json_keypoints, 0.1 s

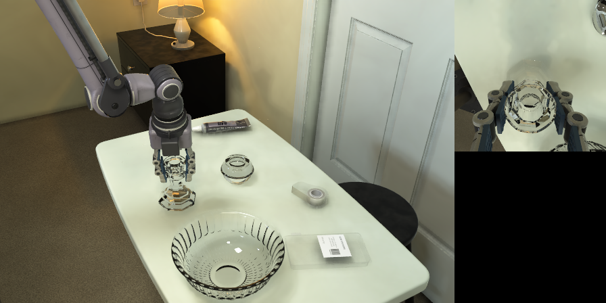R 435 43 769, 10 21 -97, 91 -41 1, 42. Camera 165 -710 1344, 39 74 -55, 89 -46 0
{"arm": {"points": [422.8, 18.2, 886.0, 406.9, 56.0, 769.1, 463.4, 30.7, 769.6]}}

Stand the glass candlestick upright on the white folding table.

{"arm": {"points": [426.1, 6.0, 864.0, 415.5, 41.9, 747.1, 462.4, 19.4, 747.5]}}
